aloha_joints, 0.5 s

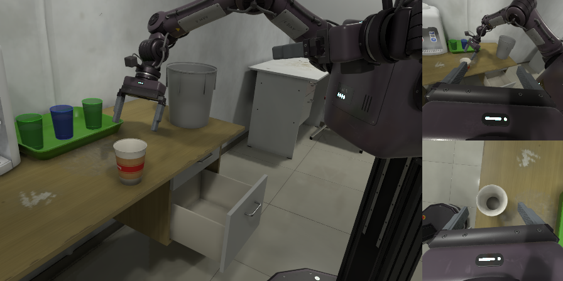R joints 120 -10 135 79 72 11 -28, 616 -247 908, 27 40 -88, 83 -56 1, 110. L joints 19 63 26 142 -58 35 -74, 347 103 1173, 25 -94 -25, -95 -28 13, 110. Torso joints 631. Camera 651 603 1231, -27 -88 -40, -96 25 8
[0.332, 1.107, 0.458, 2.476, -1.006, 0.603, -1.288, 1.00, 2.096, -0.177, 2.360, 1.387, 1.253, 0.187, -0.489, 1.00, 0.631]

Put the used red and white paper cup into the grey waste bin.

[0.332, 1.107, 0.458, 2.476, -1.006, 0.603, -1.288, 1.00, 1.996, -0.186, 2.398, 1.316, 1.197, 0.147, -0.478, 1.00, 0.631]
